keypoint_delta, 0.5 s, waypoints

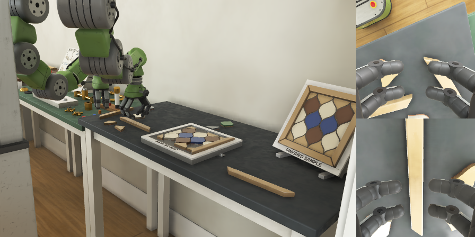R -172 425 1414, 0 100 0, -75 0 -66, 31, tips 18 -24 130, 18 23 131, -18 23 131, -18 -23 131. L -331 404 1468, 0 100 0, -34 0 94, 27, tips 19 21 131, 18 -22 131, -18 -22 131, -18 21 131. Base. Camera 463, 1 29 96, 100 -3 0

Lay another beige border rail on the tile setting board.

R502500499503500503496500497t500500501i500500500m500500500r500499500 L502500498501500496498500505t500500500i500500500m500500500r500499500 B500500500
